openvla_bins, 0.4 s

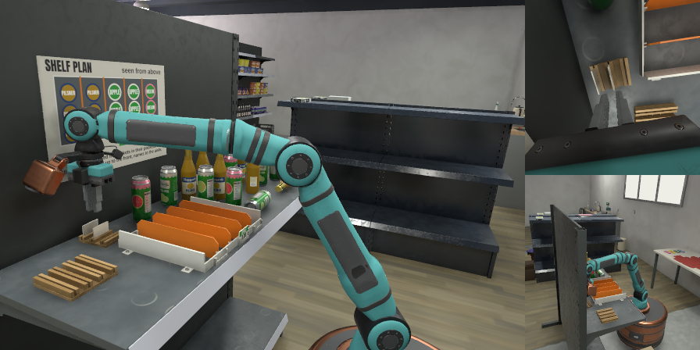R -458 86 951, -4 96 26, 95 12 -30, 14. Base. Camera 460, 4 -96 -26

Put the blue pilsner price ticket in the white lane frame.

127 166 138 128 128 128 33 128 128 128
